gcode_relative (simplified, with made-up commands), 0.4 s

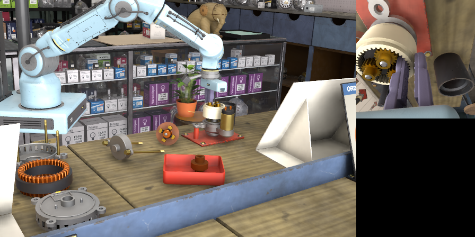R 688 -58 125, 0 -1 -100, -57 83 0, 9. Base. Camera 615 -1600 527, -2 96 -29, 100 3 3

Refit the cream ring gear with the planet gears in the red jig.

G91 G1 X-0.1 Y0.1 Z-18.0 A0.0 B0.0 C0.0 S0.3
